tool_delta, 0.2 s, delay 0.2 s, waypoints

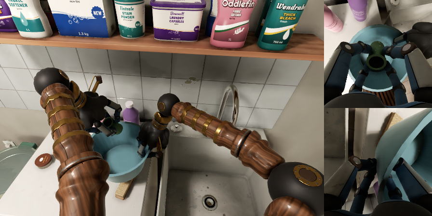R -66 689 487, -34 94 -5, -75 -23 62, 4, tips 0 -12 177, 11 0 178, 0 11 178, -11 -1 178. L -197 526 507, 31 89 34, 82 -43 37, 43, tips 0 28 179, 33 0 179, 0 -34 178, -30 0 178. Camera 1740, 1 66 75, 100 -1 0

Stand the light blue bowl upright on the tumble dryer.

R523561521500500498496t503513492i468493475m493467474r530515477 L594461498500501500485t499491496i491498497m501515493r509499497
